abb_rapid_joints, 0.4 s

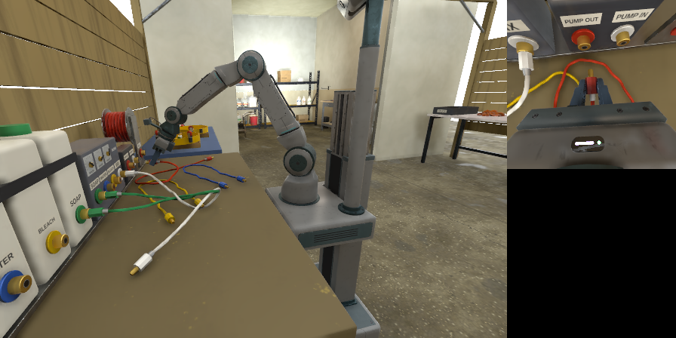R joints 31 23 11 102 2 23 -22, 636 -211 84, 54 -12 -83, -6 -99 10, 21. Torso joints 410. Base. Camera 410 800 350, -19 -93 -32, -98 21 -3
MoveAbsJ [30.9,23.0,11.2,101.7,2.2,22.7,-21.9], vmax, fine, tool0;
g_MoveTo 20.8;
Set_torso [410.0];
Set_base [0.0,0.0,0.0];

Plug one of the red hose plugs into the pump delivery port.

MoveAbsJ [33.1,25.8,14.2,98.9,3.2,23.5,-26.6], vmax, fine, tool0;
g_MoveTo 1.3;
Set_base [-0.1,0.0,0.0];
